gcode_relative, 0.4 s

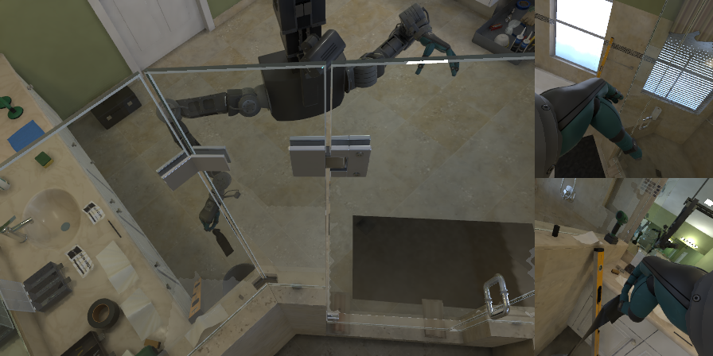R 434 -534 1157, 30 -20 -93, 65 -68 36, 0, tips 18 41 108, 19 52 108, 7 45 63, -10 43 55. L 246 426 1587, 76 -33 -55, -49 -86 -16, 96, tips 15 12 123, 21 -106 124, 4 -106 125, -13 -107 122. Base. Camera 1104 -218 2668, -49 -2 -87, 20 97 -14

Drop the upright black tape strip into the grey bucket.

T1 G91 G1 X0.3 Y0.1 Z-32.9
T2 G91 G1 X-0.1 Y0.0 Z-31.7
